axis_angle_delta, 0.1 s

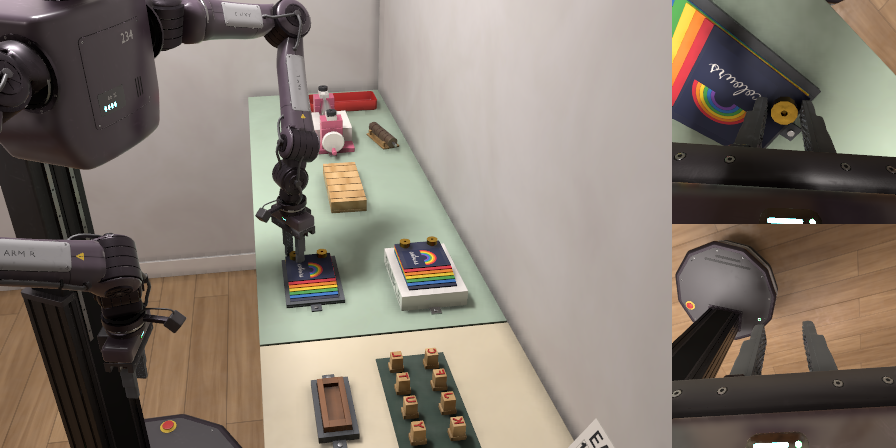R 262 -256 106, -3 0 -100, 31 -95 -1, 36. L 317 291 42, 0 0 -100, -88 48 0, 33. Base. Camera 890 -918 913, -31 80 -51, 94 35 -2

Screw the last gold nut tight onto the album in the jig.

right position: 0.0 0.0 0.0
left position: -0.1 0.1 0.0; rotation: 0.00 0.00 1.00 25.5
base: 0.0 0.0 0.0
